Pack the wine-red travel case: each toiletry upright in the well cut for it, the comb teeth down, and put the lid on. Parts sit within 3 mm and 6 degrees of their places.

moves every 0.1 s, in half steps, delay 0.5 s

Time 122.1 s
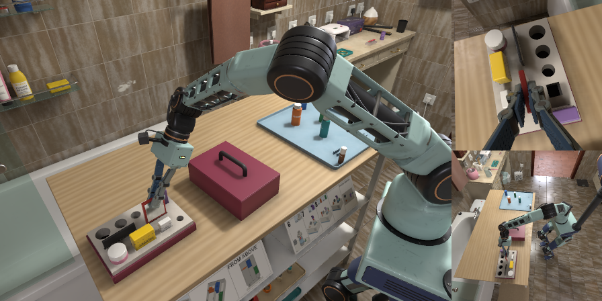C537 R448650396462586467433500574008e529546365

R500510500
R500510500
R500510500
R500512500
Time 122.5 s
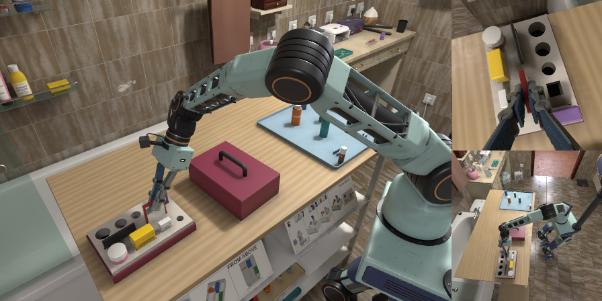C537 R448652396462586467433500574008e528548366

R500512500
R500510500
R500510500
R500510500
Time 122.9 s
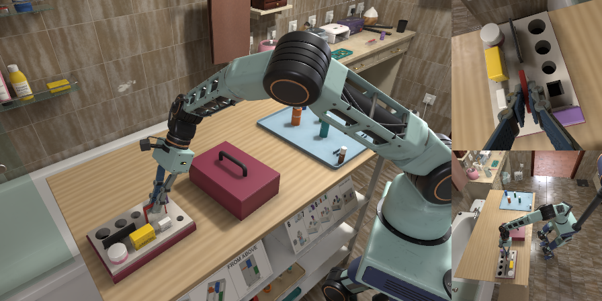C537 R448654396462586466433500574008e527549366

R500500500
hold
hold
hold
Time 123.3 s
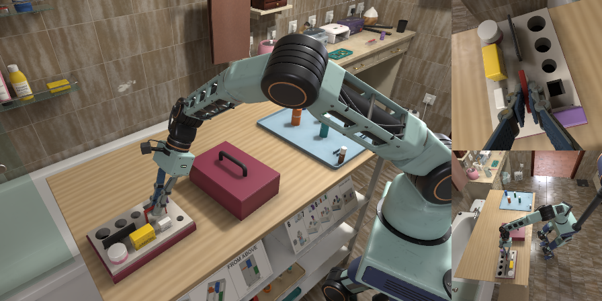C537 R448657396462586466433500574008e527550366

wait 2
R500500500500500500510
R499500499500500500507
hold
R500500500
hold
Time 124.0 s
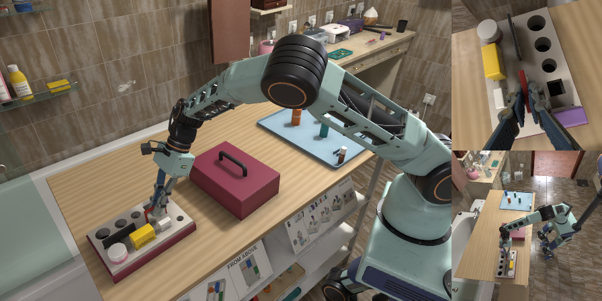C537 R448657396462586467433500574008e527550366

R500492500
R500476500
R500454500
R500434500
R517428508501502499500
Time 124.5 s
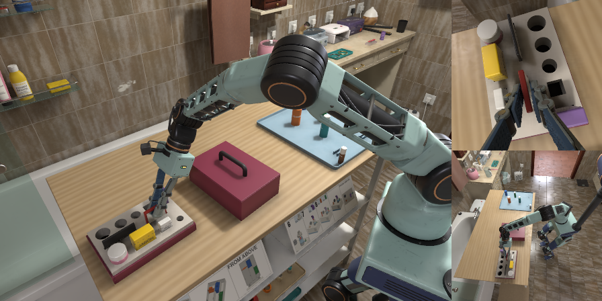C537 R448656396462586467433500574015e527550366

R547438521
R572454532500506500500
R588470539500512500500
R593480542499516499500e549454501
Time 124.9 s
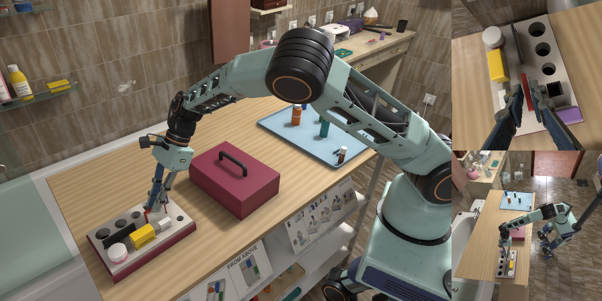C537 R448647396462586467433499574015e530545365

R598486544500518497500e549458501
R598488544500520497500e551460503
R598492544500520497500
R596494545500520497500
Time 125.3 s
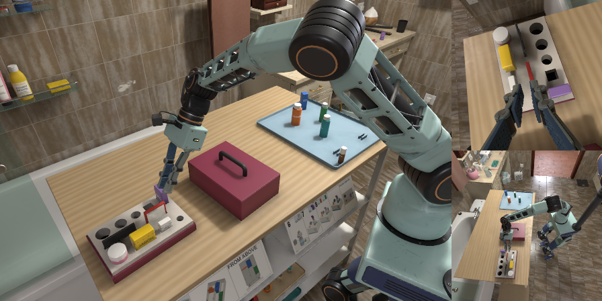C537 R462637402460586470438499578015e540534365

R598496546500522497530
R598496546500522497500
R596496545500520497500
R596498545500520497500e544480510
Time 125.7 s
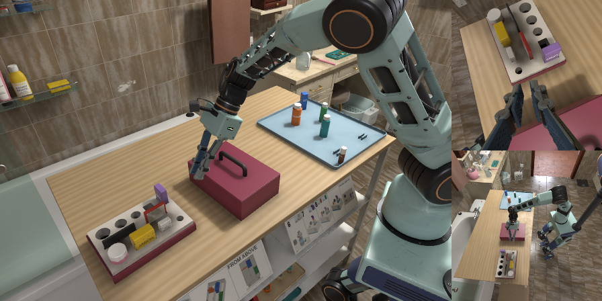C537 R486634413456587476452499588015e552525366

R599500545500522497500e542482508
R596500545501522496500e541484510
R598500546501522496500
R595500544500520497500
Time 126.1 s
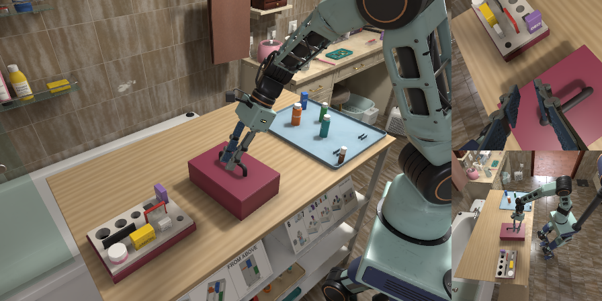C537 R504633421453587483465500594040e564518370

R596502545500522497500
R595502547500522497500
R595504547500520497500e507500518
R598506546500522497500e494504523
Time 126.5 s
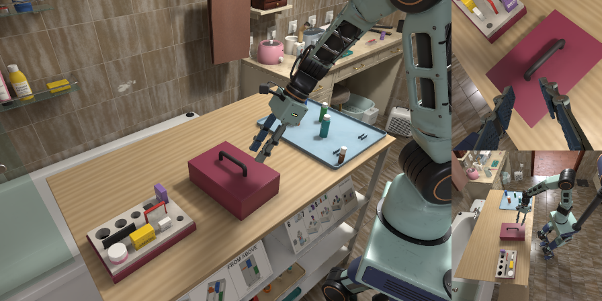C537 R526633431452587491481500598045e574514372

R596506545500522497500e490506527
R596506545500522497500e489510537
R596510545500522497500e485514547
R596514545500522497500e483518557
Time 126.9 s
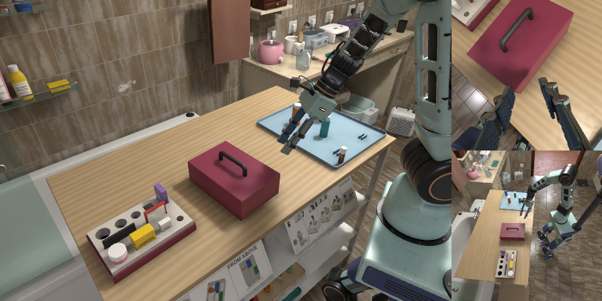C537 R550633442452588499499500600045e579513376

R593516545500520497500e486524565
R593520545501518499500e490528575
R591526542501516499500
R579532537501510499500
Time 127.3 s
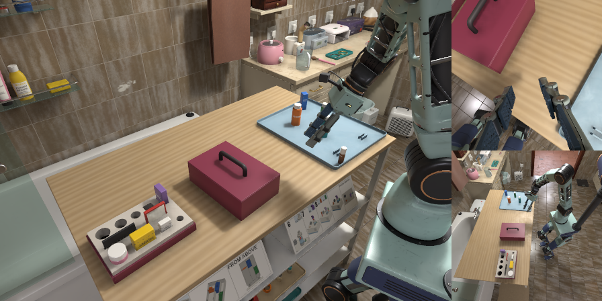C537 R569635450453588507514500599045e577515385

R562536528500506500500
R538532518
R517526508500502497500
R504516501
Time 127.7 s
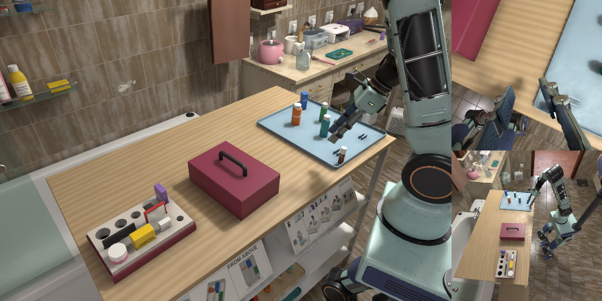C537 R592640460455588514528500596045e575521401

R501506499
hold
R500500500
hold
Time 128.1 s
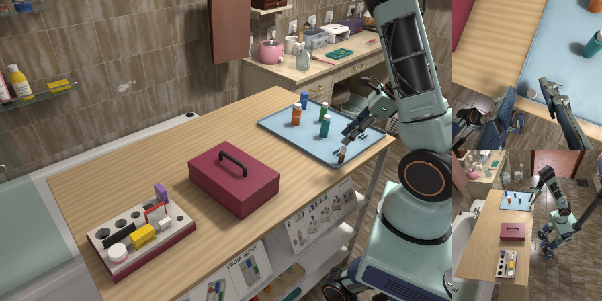C537 R599646464455588514530500595045e577527414

R500508500
R500522500
R500534500
R500544500
R501540501
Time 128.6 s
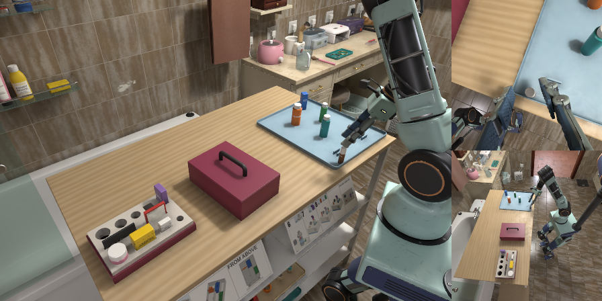C537 R599647464456589514530500595045e577528414

R501528501e496520521
R501518499e494516514
R499516499
R500512500
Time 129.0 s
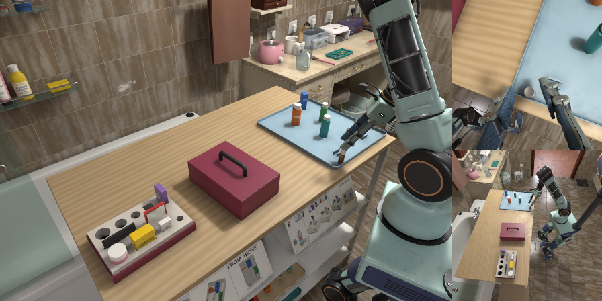C537 R599652464456588514530500595045e577531419

R500506500
hold
R500500500500500500465
hold
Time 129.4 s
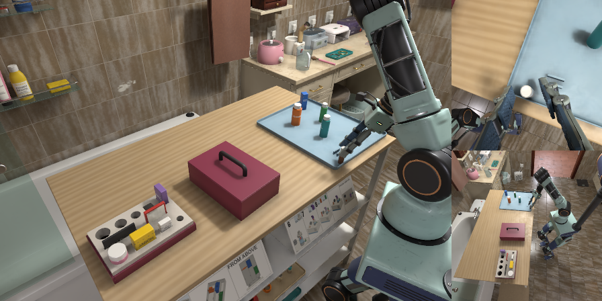C537 R599658464456589514530500595045e576535423

hold
hold
hold
hold
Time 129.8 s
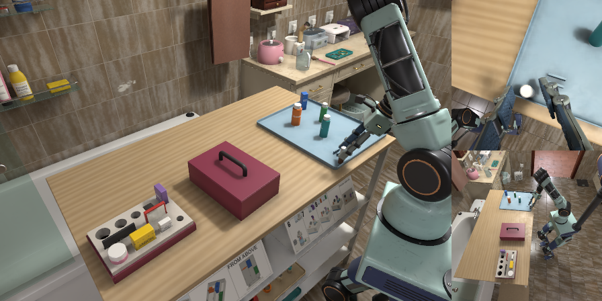C537 R599659464456589514530500595045e576535423

hold
hold
R500486500
R499466499
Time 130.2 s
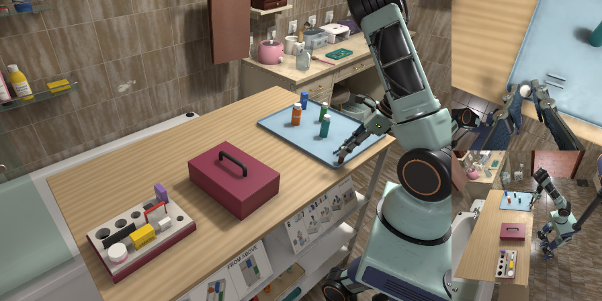C537 R599659464456589514530500595018e576536423

R493438496
R480418492500498500500
R460414480500496500500e494444407
R441422469499492501500e496446394
R424438461499490501500e507450391
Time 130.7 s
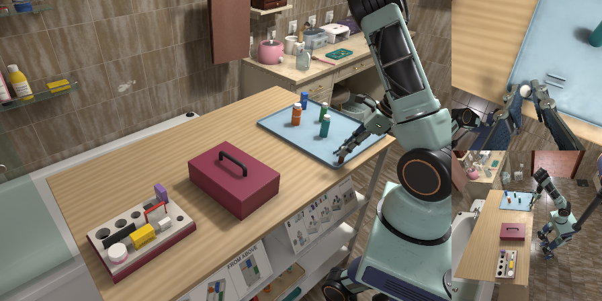C537 R599657464456589514530500595018e576533420

R414450456499490501500e521456391
R421466458499490501500e537464409
R429474463500490500500e555470425
R435480466500490500500e554478441
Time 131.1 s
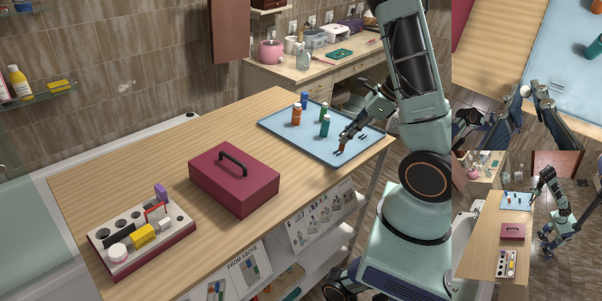C537 R593640461456589514529499596018e576521400

R436486465499492501500e514492455
R435488466500492503500e462506459
R433488465500492503500e435512458
R422490459499490501500e436514451
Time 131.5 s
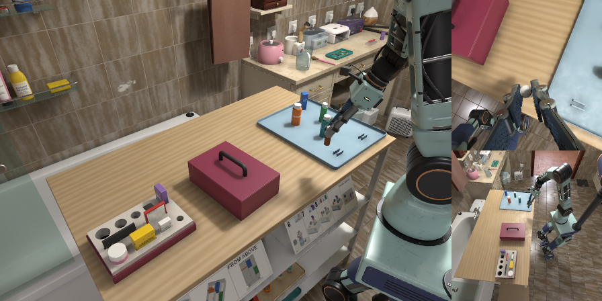C537 R576631452455589510522500598018e584512379

R409492452499488501500e446516444
R402494448500488500500e460514441
R402496448500488500500e482508448
R404498449500488503500
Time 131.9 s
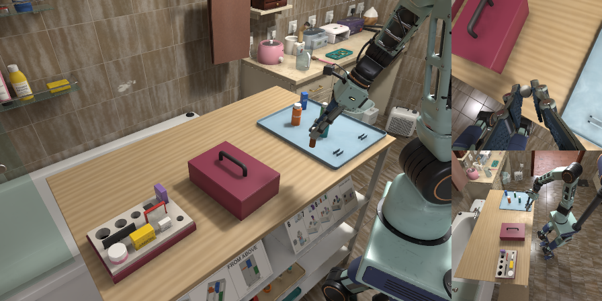C537 R562628445454588508516499599018e578513369

R405500451499488504500
R402500448499488501500
R399502448499488501500
R404504449500488503500
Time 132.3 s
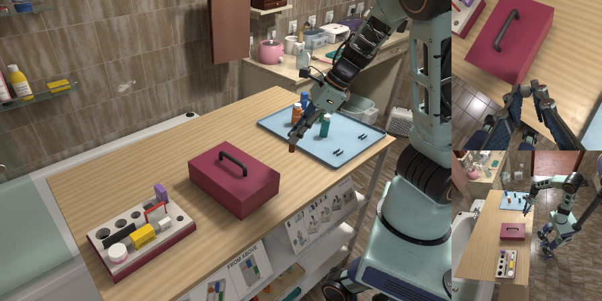C537 R539626433455589504507500600018e569516356

R407504452500490503500
R404506449500490503500e470522476
R402510451499488501500e463526477
R402514451499488501500
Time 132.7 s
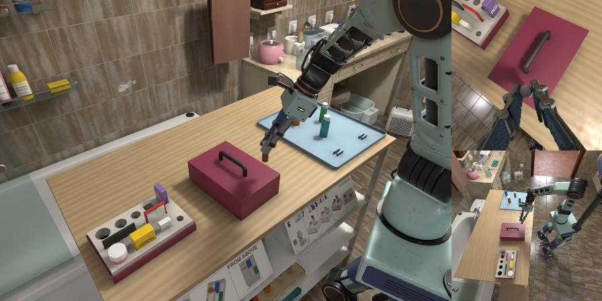C537 R521626423454589500499500600018e565519348

R404516452500490503500
R405522451500490503500
R408528453501490501500e452540483
R414540459500492503500e448546485
